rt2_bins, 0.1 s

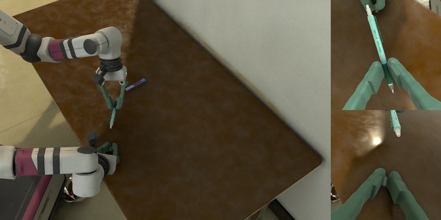R 488 92 20, -3 82 -57, 100 3 0, 5. L 468 227 65, 12 -43 -90, -99 -14 -7, 9. Camera 759 -431 934, -12 60 -79, 98 20 1

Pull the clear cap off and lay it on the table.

0 128 128 128 128 128 128 206 128 128 128 128 128 128 254
